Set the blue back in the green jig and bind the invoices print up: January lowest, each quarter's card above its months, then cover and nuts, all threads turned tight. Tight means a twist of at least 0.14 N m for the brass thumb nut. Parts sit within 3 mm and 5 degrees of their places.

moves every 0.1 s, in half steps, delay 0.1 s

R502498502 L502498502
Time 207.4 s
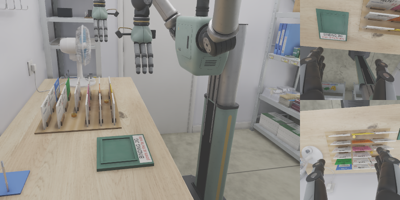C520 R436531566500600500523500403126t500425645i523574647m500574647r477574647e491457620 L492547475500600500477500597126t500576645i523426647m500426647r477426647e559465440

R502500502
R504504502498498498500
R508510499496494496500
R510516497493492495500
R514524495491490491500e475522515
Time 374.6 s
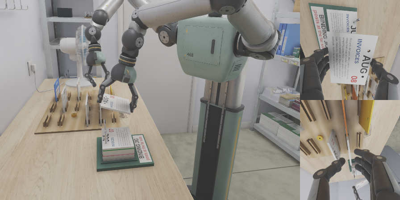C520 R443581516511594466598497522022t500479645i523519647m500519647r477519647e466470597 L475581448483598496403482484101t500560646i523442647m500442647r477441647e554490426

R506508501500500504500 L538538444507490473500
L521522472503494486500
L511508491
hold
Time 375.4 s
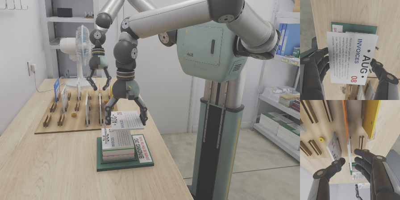C520 R443584516508594467598500522022t500479645i523519647m500519647r477519647e466470597 L481588438500600499403500478101t500560646i523442647m500442647r477441647e552493426

R502508500 L496498498
R502520500 L486500497502502500500
R502538500 L473502493502502498500
R502552500 L467502491
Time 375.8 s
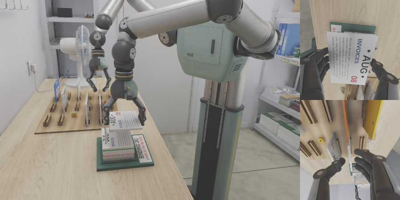C520 R443587516507594467598500522022t500479645i523519647m500519647r477519647e463473595 L479588437500600500402500478101t500560646i523442647m500442647r477441647e549494429

R502544502e478520480 L475502495500500498500
R504528502 L487500495
R506510499 L500502498
R506500499 L504506500
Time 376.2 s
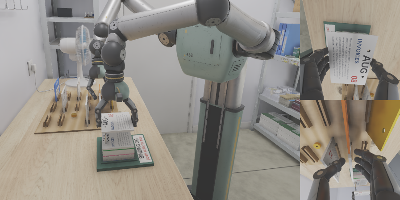C520 R442596516508594467598500522022t500479645i523519647m500519647r477519647e460476593 L473589436502600500402502478101t500560646i523442647m500442647r477441647e545496432

L504508500
L502508500
hold
hold
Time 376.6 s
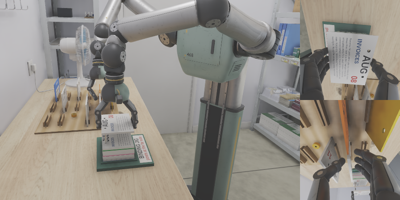C520 R443596516508594467598500522022t500479645i523519647m500519647r477519647e460476593 L474590436502600500402502478101t500560646i523442647m500442647r477441647e545497432

hold
hold
Rt500503500i500496500m500495499r500497500 L504510500
Rt500505500i500495500m500494499r500495500 L504524500
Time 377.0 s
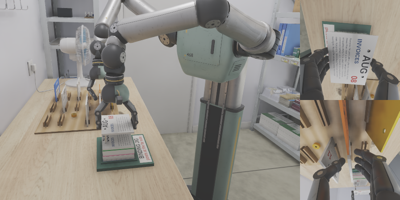C520 R443596516508594467598500522022t500479645i523519647m500518647r477518647e460476593 L474592436502600500402502478101t500560645i523442647m500442647r477441647e544498432

Ri500495500m500494500r500495500 L502540500
Rt500505500i500494500m500495500r500495500 L502546502
Rt500505500i500494500m500495500r500495500 L502536502
Rt500505500i500494500m500494500r500495500 L504518500
